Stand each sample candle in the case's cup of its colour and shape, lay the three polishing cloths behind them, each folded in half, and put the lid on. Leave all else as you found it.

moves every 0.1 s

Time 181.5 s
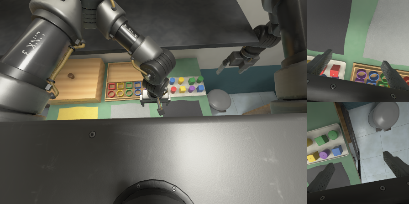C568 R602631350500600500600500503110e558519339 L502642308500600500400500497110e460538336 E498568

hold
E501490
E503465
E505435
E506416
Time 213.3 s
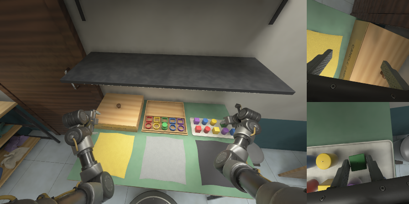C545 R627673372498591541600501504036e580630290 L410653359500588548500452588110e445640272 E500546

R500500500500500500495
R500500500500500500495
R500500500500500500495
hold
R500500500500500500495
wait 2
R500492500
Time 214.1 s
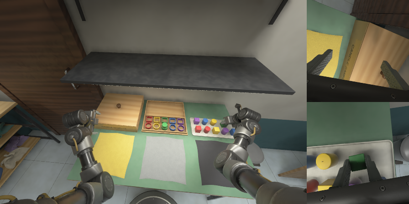C545 R627673372498591541600501504032e580630290 L410653359500588548500452588110e445640272 E500546

R500483499
R500471500
R497466500
R484466502
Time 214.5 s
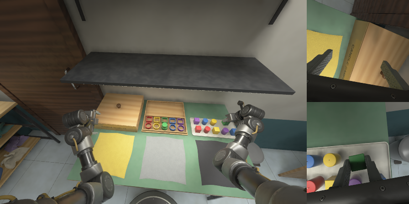C545 R627664372498591541600500504032e579629292 L410653359500588548500452588110e445640272 E500546

R468473503500500500500
R453484504500501500500
R445492504
R442498504500502500500
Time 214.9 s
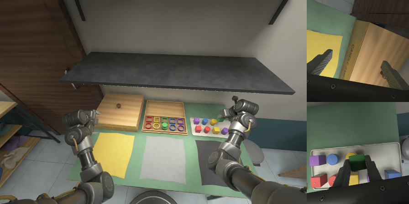C545 R612656373499591541600500503032e571631291 L410654359500588548500452588110e445640272 E500546

R443500504500502500500
R443500505500502500500
R443500505500502501500
R442500505500502501500
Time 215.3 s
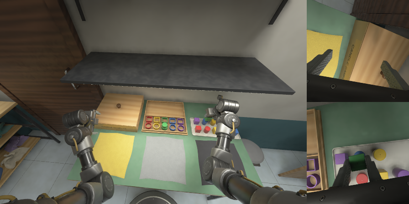C545 R591656375500591541600500500032e566634285 L410653359500588548500452588110e444640272 E500546

R441500505500502501500
R442500505501502500500
R442500505501502500500
R443500504500502500500
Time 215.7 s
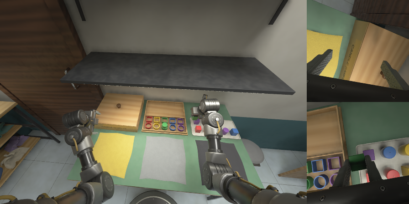C545 R569656377502591541600500497032e566636282 L410653359500588548500452588110e445640272 E500546

R443500504500503501500
R443499505
R442499505500502501500
R442499505500502500500
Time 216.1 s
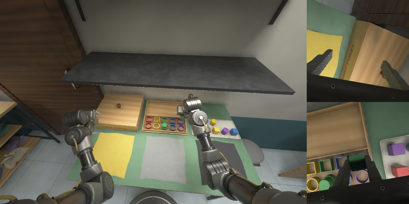C545 R548656378503591541600500494032e565634286 L410653359500588548500452588110e445640272 E500546

R442500504500502500500
R446501505
R451504504
R463511503
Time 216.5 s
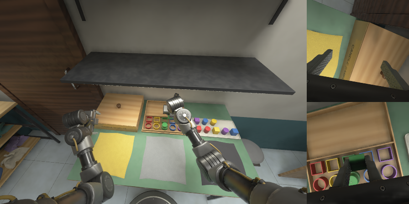C545 R527657380504591541600500492032e560630292 L410653359500588548500452588110e445640272 E500546

R475518501
R488519501
R495516500
R500510500
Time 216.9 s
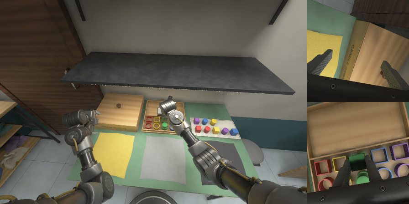C545 R520663381503591541600500492032e558629293 L410654359500588548500452588110e445640272 E500546

hold
hold
hold
R500501500500501500500
R501502500
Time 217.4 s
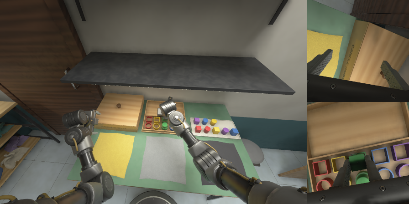C545 R521665381503591541600500492032e558630292 L410653359500588548500452588110e445640272 E500546

R501504500
R501505500
R500507500
R500508500
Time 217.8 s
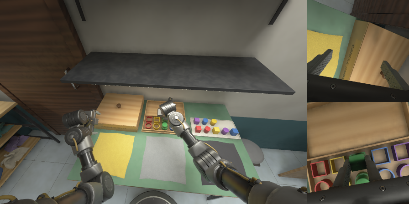C545 R521667381504591541600500491032e558630292 L410653359500588548500452588110e445640272 E500546

R500509500
R500508500
R500508500
R500506499
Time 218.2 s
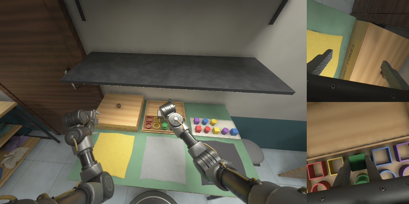C545 R521670381504591541600500491032e558630292 L410653359500588548500452588110e445640272 E500546

R500504499
R500501500500500500511
hold
R500500500
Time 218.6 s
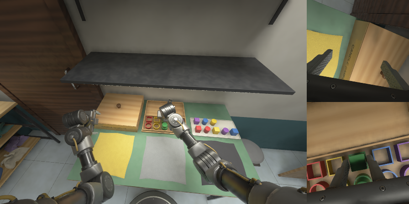C545 R521671381504591541600500491043e558630292 L410653359500588548500452588110e445640272 E500546

hold
hold
hold
R500491500
R501482500
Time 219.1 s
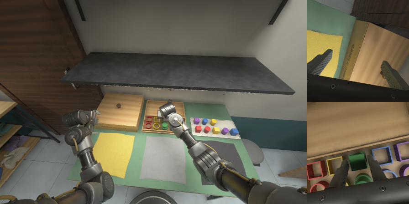C545 R521669381504591541600500491043e558630292 L410654359500588548500452588110e445640272 E500546

R507473499
R516472496
R532479493
R545488490
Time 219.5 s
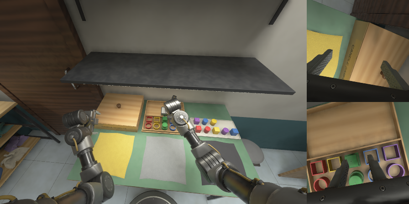C545 R529660379503591541600500491043e560631291 L411654359500588548500452588110e445640272 E500546

R555496488
R558499488
R558500488
R557500488
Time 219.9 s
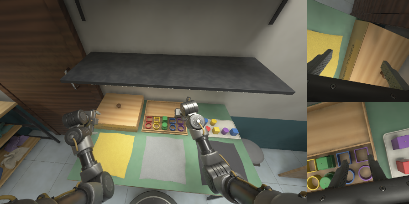C545 R550660375503591541600501491043e566636282 L410653359500588548500452588110e445640272 E500546

R557500488
R558500487
R558500487
R558500487500501500500
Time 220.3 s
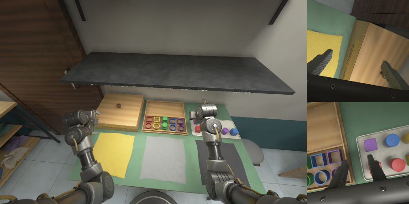C545 R571660370503591541600501491043e567639276 L410653359500588548500452588110e445640272 E500546

R557500488
R558500488
R557500488
R558500488
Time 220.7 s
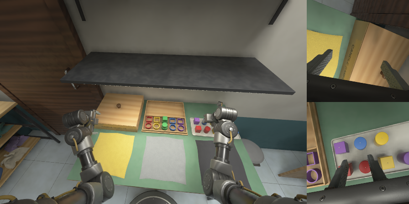C545 R590660366503591541600501491043e565639275 L410653359500588548500452588110e445640272 E500546

R558499489
R557499489
R557499488
R557500488
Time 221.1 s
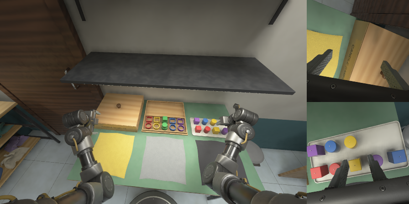C545 R614660360503591541600501491043e566637280 L410654359500588548500452588110e445640272 E500546

R556501489
R553502489
R545508490500501499500
R535513493
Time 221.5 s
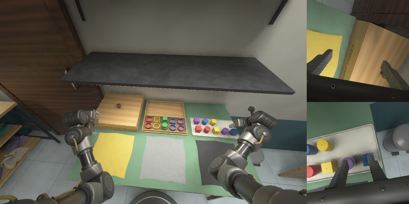C545 R633662356503591541600501490043e574634285 L410653359500588548500452588110e445640272 E500546

R522518495
R512517498
R503516499
R500514500
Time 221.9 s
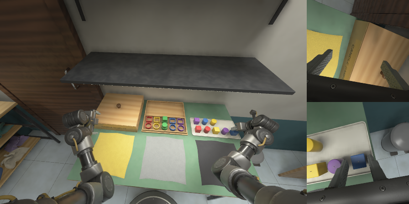C545 R637668356504591541600500490043e577633285 L410653359500588548500452588110e445640272 E500546

R500511499
R500510499
R500508500
R500506500
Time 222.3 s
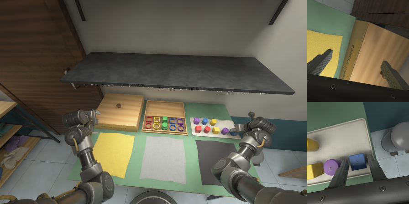C545 R637672356504591541599500490043e577634284 L410653359500588548500452588110e445640272 E500546

hold
R500501500
hold
R499500500500500500495
hold
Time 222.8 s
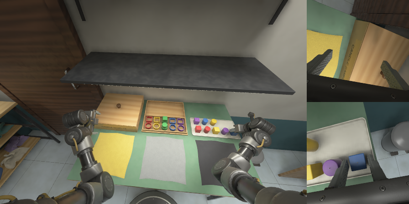C545 R637672356504591541599500490043e577634283 L410653359500588548500452588110e445640272 E500546

hold
R500500500500500500495
hold
R500500500500500500495
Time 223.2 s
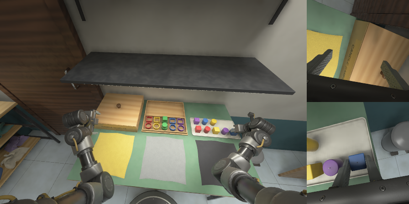C545 R637672356504591541599500490033e577634283 L410653359500588548500452588110e445640272 E500546

hold
R500500500500500500495
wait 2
R500492500
R500483500
R500472500
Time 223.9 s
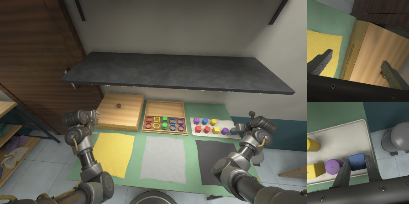C545 R637670356504591541599500490032e577634284 L410653359500588548500452588110e444640272 E500546

R498467501
R486467503
R471472507
R456483510
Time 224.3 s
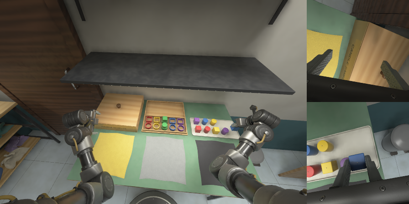C545 R630657357504591541599500490032e575633286 L410653359500588548500452588110e444640272 E500546

R449491512
R445498512
R444499513
R444501513
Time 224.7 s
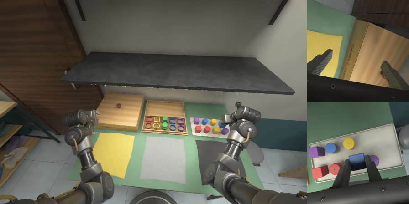C545 R610656362505591541599500490032e568636281 L410653359500588548500452588110e445640272 E500546

R443500513
R444500513
R444500513500499501500
R445500513
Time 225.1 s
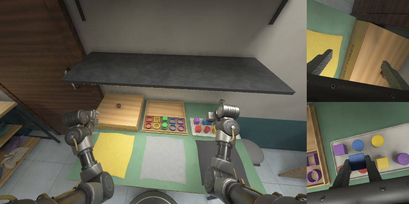C545 R592656366504591541599500490032e567638277 L410653359500588548500452588110e445640272 E500546

R444500513
R444500513
R444500513
R445500513500499500500
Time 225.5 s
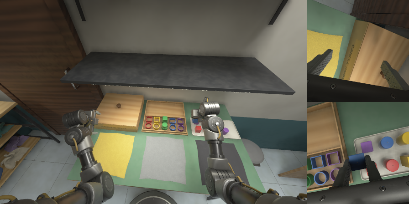C545 R568657371504591540600500490032e567638278 L410653359500588548500452588110e445640272 E500546

R444499513
R445499513
R445499513
R448501513
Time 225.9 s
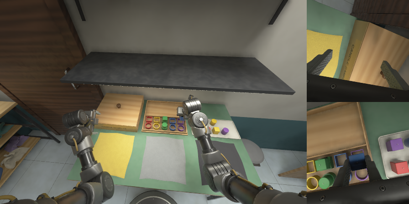C545 R548657376504591540600500491032e567635283 L410653359500588548500452588110e445640272 E500546

R453504511
R464512508
R477517505
R490519502
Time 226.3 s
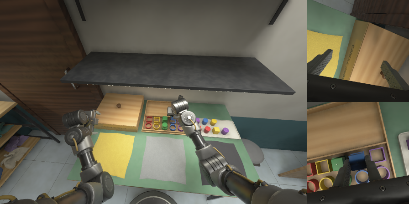C545 R536661379504591540600500491032e564632288 L410654359500588548500452588110e445640272 E500546

R497515501
R500510500
hold
hold
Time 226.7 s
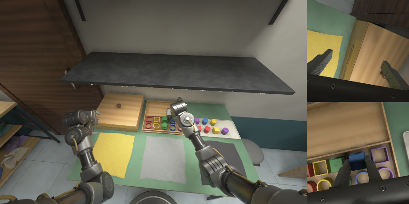C545 R535665379504591541600500491032e563633288 L410653359500588548500452588110e445640272 E500546

hold
R500501500
R501502501
R500504501
R500506500
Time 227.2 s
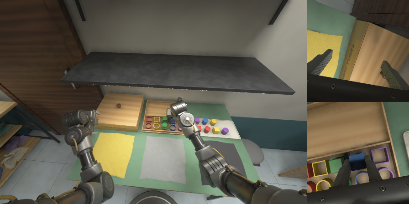C545 R535665379504591541600500491032e563633288 L410653359500588548500452588110e445640272 E500546

R500507499
R500508499
R500508500
R500509500
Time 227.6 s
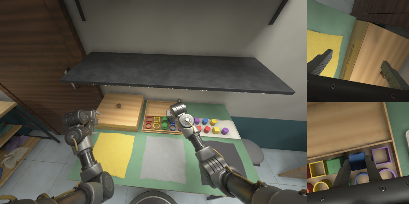C545 R535668379504591541600500491032e564633287 L410653359500588548500452588110e445640272 E500546

R501508500
R500507500
hold
R500502500500500500511
